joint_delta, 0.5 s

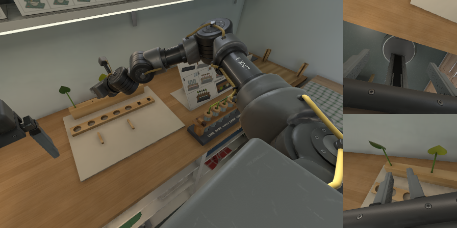R joints 95 35 -112 97 -18 -35 -66, 735 -164 1098, 83 30 -47, 34 -94 1, 26. L joints 145 11 -113 121 -51 40 -157, 380 76 1243, 0 0 -100, 0 -100 0, 110. Torso joints 815. Base. Head -40 46. Camera 112 -52 1512, 53 -45 -72, -64 -77 0

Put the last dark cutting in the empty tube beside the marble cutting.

R429304502220530542507500 L500499501499500501501500
